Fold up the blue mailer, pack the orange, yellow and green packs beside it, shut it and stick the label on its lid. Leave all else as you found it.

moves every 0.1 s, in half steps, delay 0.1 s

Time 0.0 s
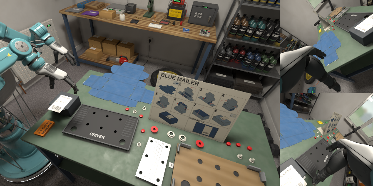C545 R416621378500600500599500487096t515488623i521606624m504606625e363578314 L384640458500600500401500513096t515512623i521394624m504394625e314633500

hold
Lm500502500
Li498500500m500519499
Li496500500m500544485
Li495500500m501556462
Lm502542456
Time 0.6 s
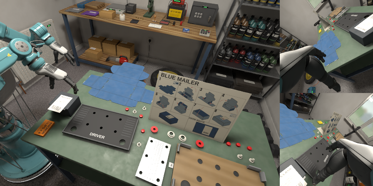C545 R416621378500600500599500487096t515488623i521606624m504606625e363578314 L384640458500600500401500513081t515512623i518394624m504438610e314633500

Li498500500m502519468
hold
Lm500502493
Lm500500495
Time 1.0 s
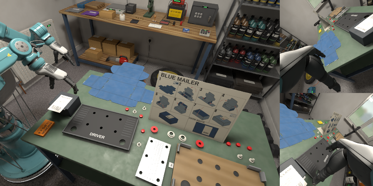C545 R416621378500600500599500488096t515488623i521606624m504606625e363578314 L384640458500600500401500513071t515512623i516395624m506457578e314633500

Rm500498500
Ri498500500m500481499
Ri496500500m500456485
Ri495500500m501444462
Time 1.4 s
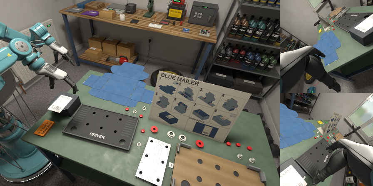C545 R416621378500600500599500487092t515488623i519606624m504585623e363578314 L384640458500600500401500513072t515512623i516395624m506456574e314633500

Rm502458456
Ri498500500m502481468
hold
Rm501498493
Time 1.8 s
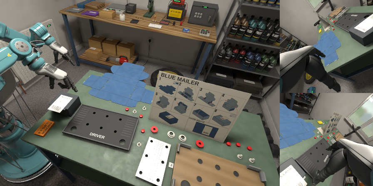C545 R416621378500600500599500488071t515488623i516605624m506544579e363578314 L384640458500600500401500513072t515512623i516395624m506456574e314633500

Rm500500495
R501502498500490500500 L514498489500510500500t500494501i499506501
R505508494501474498500 L532494473498526499500t500489501i499511501
R509512491502464496500 L547490460499536497500t500488501i500511501
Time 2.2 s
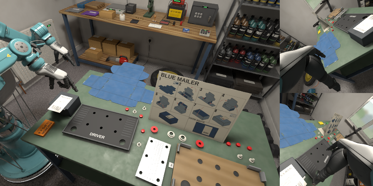C545 R416622378500600500600500496072t515488623i516605624m506544574e362579311 L387640456500600499402500521063t515507624i515401625m506456574e317632500

R509512491502460496500 L552488458497540497500t500489499i500512495
R508510493501460498500 L552488458497540497500t500489494i500513488
R508510493503460499500 L550490459496540498500t500487486i501514483
R510510492503462497500 L550490459496540498500t500489484i500504492
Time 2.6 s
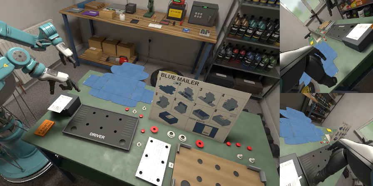C545 R418624376502600501597498525072t515488623i516605624m506544574e360582304 L398637447501600498413502549038t516491619i515419614m506456574e330629498

R509512491502462496500 L551490457497540497500t500496491i501503493
R509512491502460496500e492506479 L552490458497538497500t500499497i500499500
R509512491502460496500 L552490458497538497500t500497500i500504499m500500499
R509510491501460498500 L550490459497538497500t500498498i500501499m500501500
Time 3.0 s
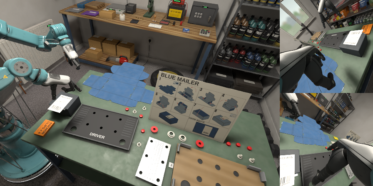C545 R420627375504600503585495552072t515488623i516605624m506544574e358584299 L409635438502600496430505572031t516485610i516421610m506456574e343626492

R509512491501460498500 L550490459497540497500t500498500i500503498m500500499
R508512493503460497500 L551490460497540497500t500494499i501507497m500500497
R508512493503460497500 L552490458499538497500t500500498i500499499m500499500
R509510491501460498500 L551490457499538497500m500500501
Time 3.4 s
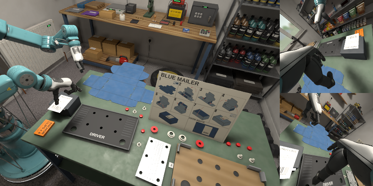C545 R422629373504600506567493574072t515488623i516605624m506544574e357587298 L420633429502600494454507589024t516481608i517427607m506456572e356622483

R508512493501460498500 L550490459497540497500
R507510494502468496500 L542492466496534498500t500502500
R504508495502478496500 L531494477498522499500
R502502496499488497500 L517496488501510498500
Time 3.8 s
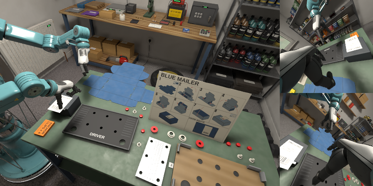C545 R424631372504600508548491587072t515488623i516605624m506544574e358591300 L429631422501600491476509597029t516484607i516422607m506456574e366615473

hold
hold
L499500502500500500500
L500500500
hold
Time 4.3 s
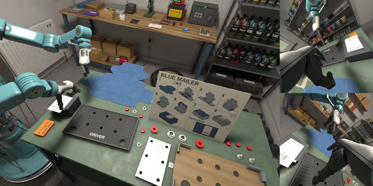C545 R424631372504600508546491588072t515488623i516605624m506544574e358591300 L430631421502600492478508597029t516484607i516422607m506456574e366614472

B500501499
B499505497
B498509493
B497514489
B496519486
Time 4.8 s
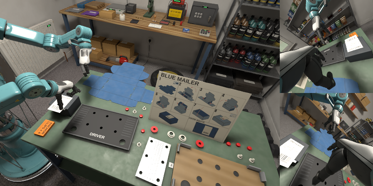C545 R423631372505600508547491588072t515488623i516605624m506544574e356591302 L430631422502600492479508598029t516484607i516422607m506456574e368614474

B495523483
B494527480
B493532477
B493536474
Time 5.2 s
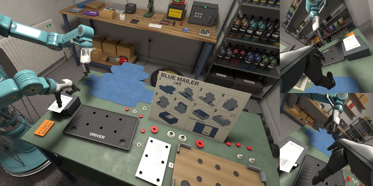C545 R421631375505600507552491585072t515488623i516605624m506544574e349591310 L431631424501600492485508599029t516484607i516422607m506456574e372614481

B492540471
B491544468
B491547465
B491550462
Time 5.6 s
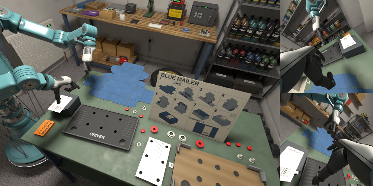C545 R418631381506600507560491580072t515488623i516605624m506544574e340591323 L432631429500600492494508599029t516484607i516422607m506456574e379614491

B490554460
B489557458
B489559457
B488562455
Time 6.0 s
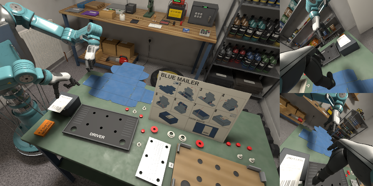C545 R415631389507600506570491571072t515488623i516605624m506544574e330591341 L435631434499600492507508599029t516484607i516422607m506456574e391614503

B488564453
B488566451
B488568450
B488570449
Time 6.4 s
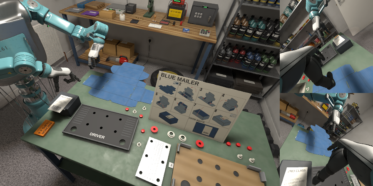C545 R412631398507600505579491560072t515488623i516605624m506544574e322591365 L439631441498600492522508597029t516484607i516422607m506456574e406614515

B488571448
B487571447
B487571447
B487572447
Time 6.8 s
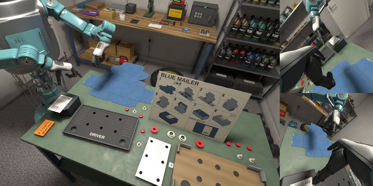C545 R412631409508600504588491547072t515488623i516605624m506544574e316591391 L445631446497600492537508592029t516484607i516422607m506456574e424614525

B487572447
L502502501 B487572447
B488571448
B488570449
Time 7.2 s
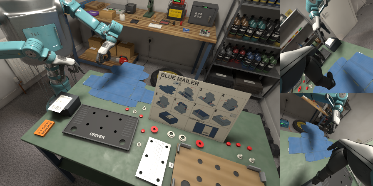C545 R412631420509600502595491531072t515488623i516605624m506544574e316591417 L452631451496600493552508585029t516484607i516422607m506456574e444614532

B488568450
B488567451
B488565452
B488563453
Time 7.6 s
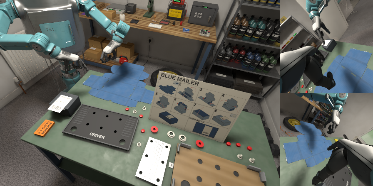C545 R415631430509600501598491516072t515488623i516605624m506544574e319591442 L459631455495600494564508576029t516484607i516422607m506456574e463614536

B489561455
B489558457
B490555459
B490552462
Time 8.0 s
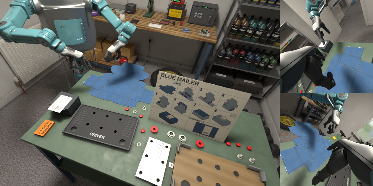C545 R419631438509600500600491503072t515488623i516605624m506544574e325591463 L465631457494600494574508566029t516484607i516422607m506456574e480614537

B490548465
B491545467
B492541469
B493537472
